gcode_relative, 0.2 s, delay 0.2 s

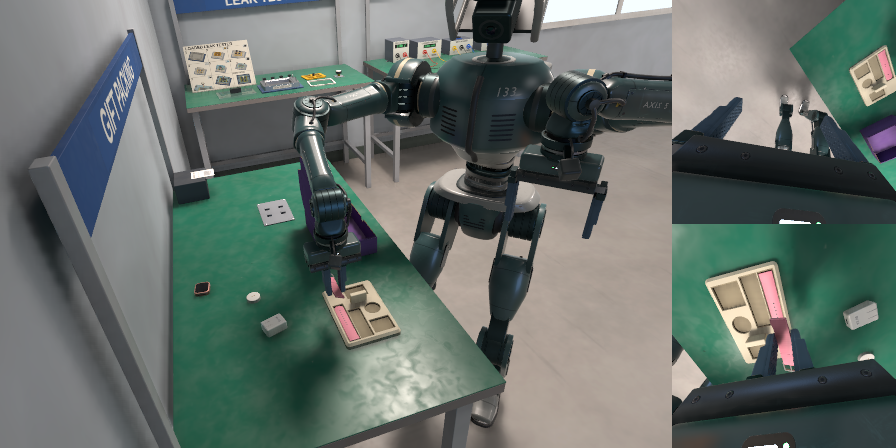R 558 -144 98, -1 -1 -100, 78 -62 0, 20. L 456 229 318, 0 0 -100, 0 -100 0, 110. Base. Camera 1157 286 718, -70 -49 -53, -54 84 -6

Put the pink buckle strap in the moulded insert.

T1 G91 G1 X-2.3 Y14.9 Z-19.8 A0.0 B0.0 C0.0 S17.2
